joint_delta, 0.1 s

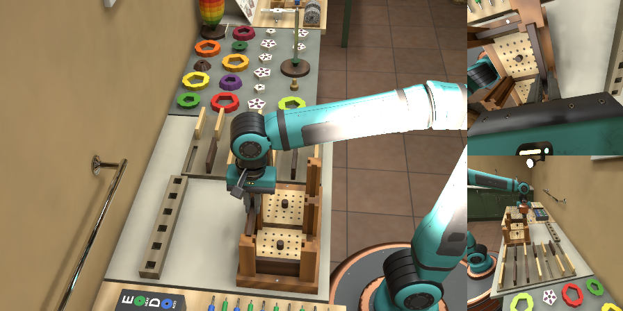R joints 15 -15 115 0 80 98, 479 -115 952, 0 0 -100, 92 -40 0, 11. Camera 723 760 1928, -17 -73 -66, -96 27 -5

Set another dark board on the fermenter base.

R500505541500453500489
